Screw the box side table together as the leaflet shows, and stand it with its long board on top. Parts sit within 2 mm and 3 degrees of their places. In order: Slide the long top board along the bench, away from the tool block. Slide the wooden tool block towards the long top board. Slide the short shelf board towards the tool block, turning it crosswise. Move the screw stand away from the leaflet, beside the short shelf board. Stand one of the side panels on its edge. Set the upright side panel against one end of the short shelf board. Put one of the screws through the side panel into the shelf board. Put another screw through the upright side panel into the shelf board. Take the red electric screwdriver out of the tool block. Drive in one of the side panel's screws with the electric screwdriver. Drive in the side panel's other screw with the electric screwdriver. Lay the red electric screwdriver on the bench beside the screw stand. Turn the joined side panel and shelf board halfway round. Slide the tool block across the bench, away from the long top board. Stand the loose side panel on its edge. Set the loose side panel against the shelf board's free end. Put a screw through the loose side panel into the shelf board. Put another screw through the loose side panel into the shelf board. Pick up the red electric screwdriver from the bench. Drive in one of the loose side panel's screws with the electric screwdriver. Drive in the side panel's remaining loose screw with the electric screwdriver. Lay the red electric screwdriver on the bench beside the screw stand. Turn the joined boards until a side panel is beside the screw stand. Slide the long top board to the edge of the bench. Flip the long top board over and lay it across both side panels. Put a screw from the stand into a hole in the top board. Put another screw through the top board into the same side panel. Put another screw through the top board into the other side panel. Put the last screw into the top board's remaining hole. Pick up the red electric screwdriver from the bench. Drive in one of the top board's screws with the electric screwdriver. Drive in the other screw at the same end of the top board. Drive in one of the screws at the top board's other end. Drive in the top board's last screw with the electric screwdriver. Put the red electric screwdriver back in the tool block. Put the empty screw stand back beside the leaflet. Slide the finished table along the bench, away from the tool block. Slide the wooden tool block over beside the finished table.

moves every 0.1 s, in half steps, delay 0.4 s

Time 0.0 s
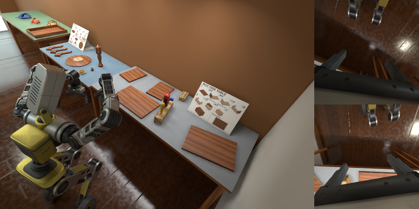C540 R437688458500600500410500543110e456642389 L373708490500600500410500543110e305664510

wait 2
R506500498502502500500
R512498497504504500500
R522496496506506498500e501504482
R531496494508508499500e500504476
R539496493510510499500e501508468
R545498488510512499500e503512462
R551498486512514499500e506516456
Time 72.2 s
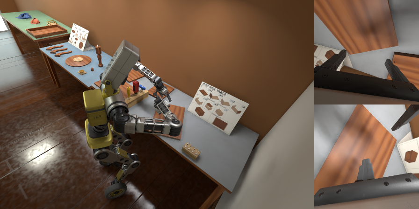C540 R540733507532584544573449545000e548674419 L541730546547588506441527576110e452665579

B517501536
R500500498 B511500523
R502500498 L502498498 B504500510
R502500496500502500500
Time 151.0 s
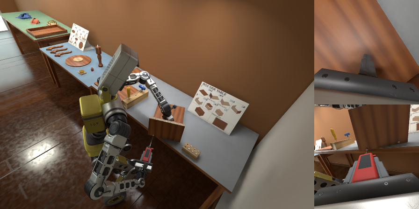C540 R506753414523499597597498477042e443710335 L550751485528595516546501411000e490669525

R507500515
R507500515
R507500515
R507500515
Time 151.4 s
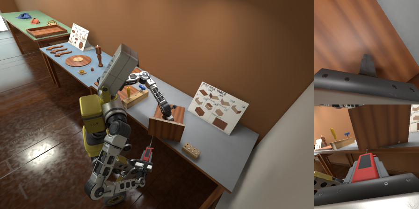C540 R506753414522500598598498478042e443710335 L550751485528595516546501411000e490669525

R507500517
hold
hold
hold
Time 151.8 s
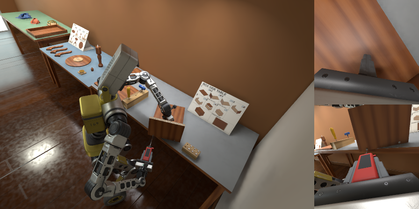C540 R506753415522500598598498478042e443710335 L550751485528595516546501411000e490669525

R507500515
hold
R507500515
hold
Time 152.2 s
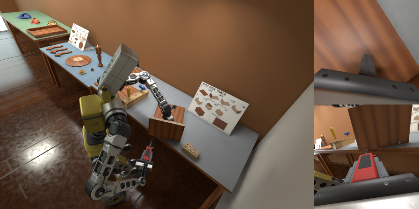C540 R506753415522500598598497478042e443710335 L550751485528595515546501411000e490669525

R505500514
hold
hold
R505502512
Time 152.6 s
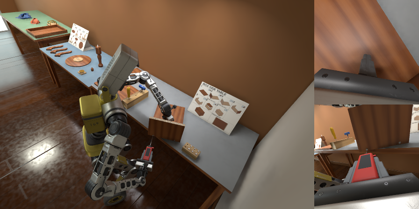C540 R507753416522500598598497478042e444710335 L550751485528595516546501411000e490669525

hold
hold
R505500510
R505500512
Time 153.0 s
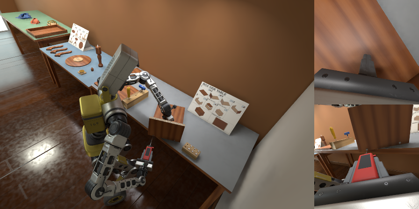C540 R507753416522500598597497478042e443710335 L550751485528595515546501411000e490669525

R507500513
R507500515
hold
R507500515
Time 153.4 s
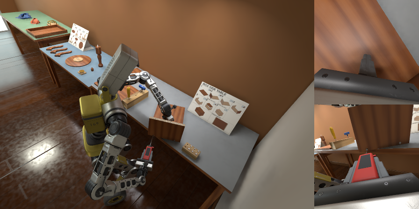C540 R507753417522500598597497478042e443711335 L550751485528595515546501411000e490669525

R507500515
R507500515
R507500515
R507500517
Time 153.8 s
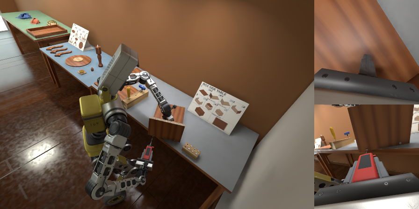C540 R507753417522500598598497478042e444711336 L550751485528595516546501411000e490669525

hold
hold
R507500517
hold
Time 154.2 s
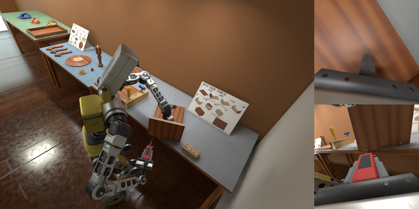C540 R507753417522500598598496478042e444711336 L550751485528595516546501411000e490669525

R507500517
hold
R507500517
hold
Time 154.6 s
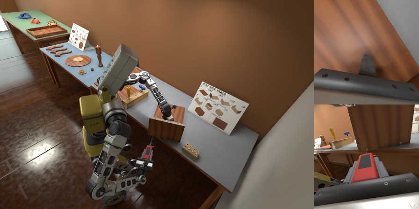C540 R507753418522500598597496478042e444711336 L550751485528595516546501411000e490669525

hold
R507500517
hold
hold
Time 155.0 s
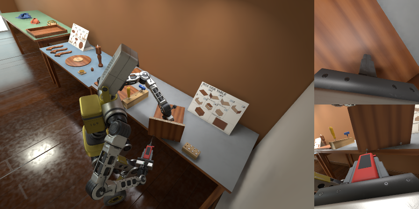C540 R507753418522500598598496478042e444711336 L550751485528595516546501411000e490669525

hold
hold
R507500515
hold
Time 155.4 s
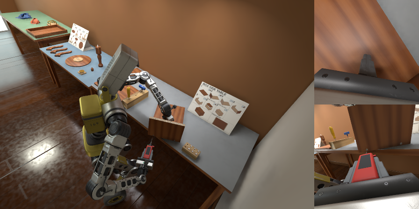C540 R507753419522500598598496478042e444712336 L550751485528595516546501411000e490669525

R507502515
hold
hold
R505500512
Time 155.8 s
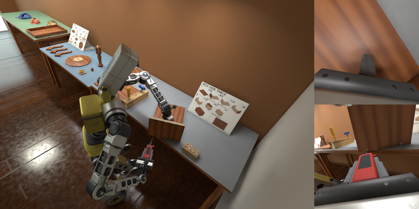C540 R507753419522500598598495478042e444712336 L550751485528595515546501411000e490669525

R505500512
hold
R507500515
hold
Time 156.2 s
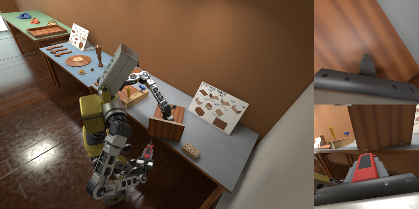C540 R507753419522500598597495478042e444712336 L550751485528595515546501411000e490669525

hold
R503500508501502510500
R502500500501502508500
R500502496502502504500
R500502494500500502500
R502502494500500500500
hold
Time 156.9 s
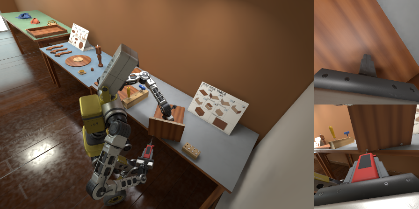C540 R507752419522501598597494478042e444712336 L550751485528595515546501411000e490669525

R502502494
hold
hold
hold
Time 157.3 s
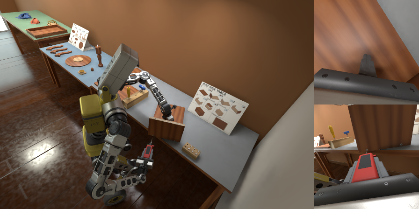C540 R507753419522500598597494478042e443712336 L550751485528595515546500411000e490669525

R499500484
R495500465
R488500447 L493536493
R489500439 L493528493
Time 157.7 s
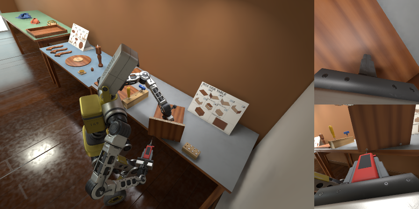C540 R507753418522500597597494478042e443712336 L550751485528595515546500411000e490669525

R493502457 L493508493
L493486493
L494450496
L500424500
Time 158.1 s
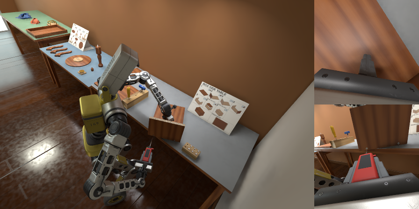C540 R505753410522501597597494478042e440707334 L550751485528595515546500411000e490669525

L500448500
L500482500
hold
hold
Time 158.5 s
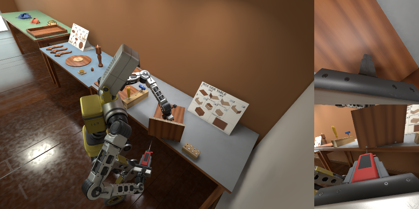C540 R505753406522501597597494478042e440706334 L549744484527595514546500411000e489663527

hold
hold
R498500500 L500504500
hold
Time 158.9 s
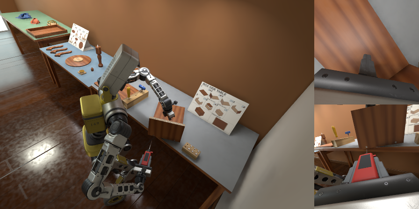C540 R505753406522501597597494478042e440706334 L549739484526595514546500411000e489662528

R498500500 L500504500
hold
hold
hold
R533474487504506502500 L492488503504526502510
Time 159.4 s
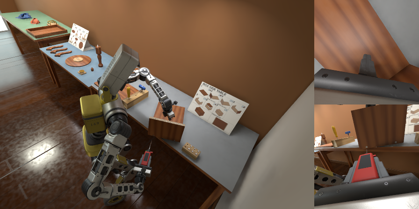C540 R504753406522501597597494478042e440706334 L549740484526595514546500411000e489662527

R566446473507510507500 L482476505508554503513
R583434469507512507500 L477470506508564503500
R585438471508514505500 L477472506508564503506e477470530
R589440471508518505500e529494486 L478472504510562505500
R591442471508518505500 L478472504510562505507
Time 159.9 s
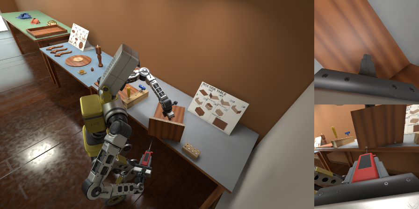C540 R509749404525499597597496475042e442705332 L548738485527595512534502406013e488660530

R593444471508520503500 L478472504508564505500
R592448473508522501500 L475472506508564503506
R596452476506524500500 L475472506510564503500
R600458476504524500500 L476472504510564505507
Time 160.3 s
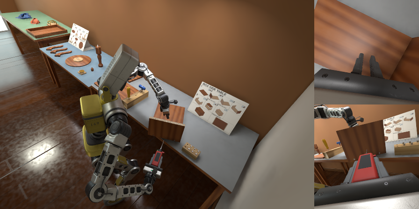C540 R528736398536496593593501464042e448704329 L543732486529596505488509401026e483655536

R602464476504526500500e548510500 L477472506510564505500
R604468478504528500500 L475472506510564503506
R606478483502528500500 L475472506508564503500
R607486487500528500500 L475472506508564505506
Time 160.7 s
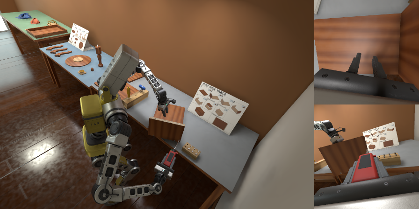C540 R548725392550492586587504450042e456706329 L537726487527596498444514419039e478652542

R609500491498528500500 L475472506510564505500
R607512493496528500500 L473472506510564503507
R604526498494526500500 L473474506510564503500
R600540504492524501500 L475472508510564505500e487488507
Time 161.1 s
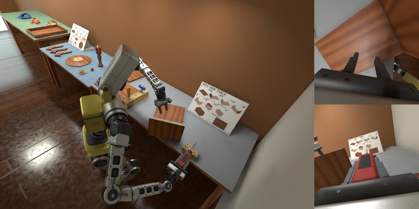C540 R571720388566490575575506434042e468710331 L532720488522597492413517454051e473650546

R591558511492520503500 L475472508510562505500e488484505
R579570516492516505500 L475472508508562503500
R565578519492510505500 L473472508508564505500
R553580520492506505500 L473472508510564505503
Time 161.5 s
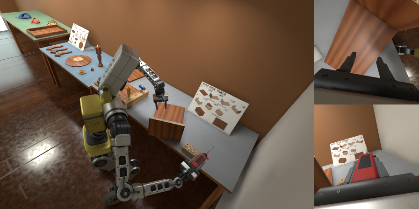C540 R593723387579492561561504421042e482717339 L527714489516598490401516501058e470649548

R531574515 L475472508510564503500
R509562507 L475472508510564503500
R500544504 L475472510510564505500
R500526502 L475472508510564505500
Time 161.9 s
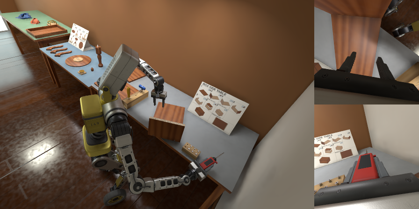C540 R608735389585497553553502415042e492722348 L522708491509599490409513541058e469647549

L475472510510564503500e494486500
R498502500498500500528 L477474508508558503500e492484499
L486484505504536502500
L496494502502514502500
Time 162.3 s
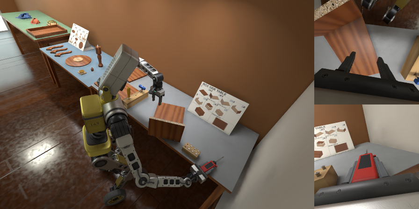C540 R612749391585499552552501415042e497726358 L516701493503600495443505582061e467646550

hold
R500502500 L500500500
hold
hold
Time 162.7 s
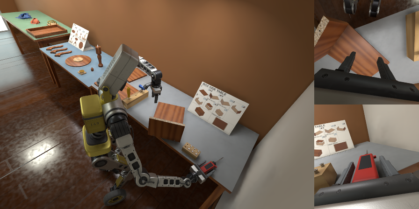C540 R612750391585500552552500415070e497726358 L512697494500600499473501596061e466644550

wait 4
R500498500 L500498500
hold
hold
hold
R485482489
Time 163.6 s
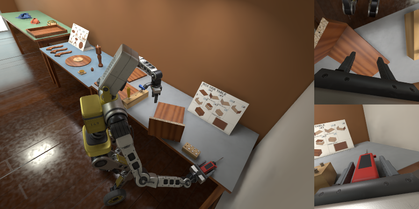C540 R612750391585500552552500415070e497726358 L512697495500600500474500596061e466644550

R471460482
R471436482
R479422490500496500500
R479422508498482502500e502436430
